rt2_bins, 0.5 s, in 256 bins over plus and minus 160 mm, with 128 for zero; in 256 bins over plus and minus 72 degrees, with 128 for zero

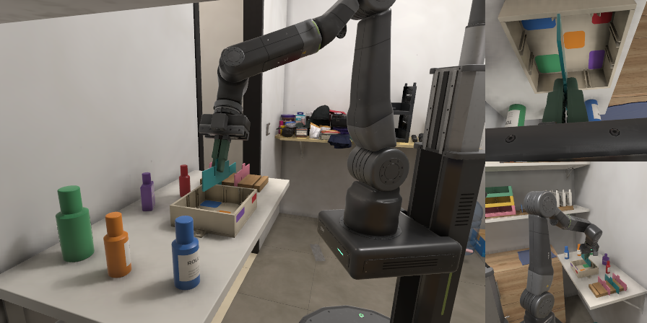R 502 79 113, 20 42 -89, -90 43 0, 2. Camera 517 708 284, -11 -96 -25, -99 11 0

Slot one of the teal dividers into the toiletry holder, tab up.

0 135 137 121 128 128 128 255
